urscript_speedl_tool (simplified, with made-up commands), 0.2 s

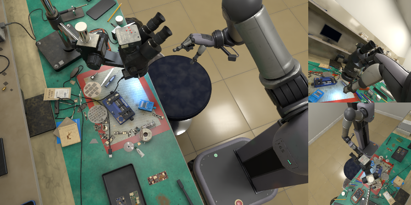R 110 768 512, -66 68 -33, -75 -62 22, 53, tips 13 -6 104, 13 81 106, 5 37 63, -9 33 55. Camera 1029, 0 92 39, 100 0 0

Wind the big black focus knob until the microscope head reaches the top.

speedl(in_tool([0.040, -0.013, 0.184, -0.03, -0.73, -0.97]), a=5)
rq_move(88)
set_thumb([0.000, 0.000, 0.000])
set_index([0.000, 0.000, 0.000])
set_middle([0.000, 0.000, 0.000])
set_ring([0.000, 0.000, 0.000])
